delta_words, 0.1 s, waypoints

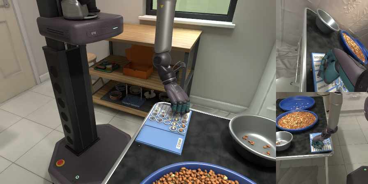R 179 480 634, 1 100 -2, 56 -3 -83, 0, tips 18 38 106, 20 52 108, 7 44 70, -10 41 62, -22 40 56. Base. Camera 486, 1 51 86, 100 -1 0

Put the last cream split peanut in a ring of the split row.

R up 2 tipaway 0t500503499i500498499m500500500r500500499l501500499 B499500500
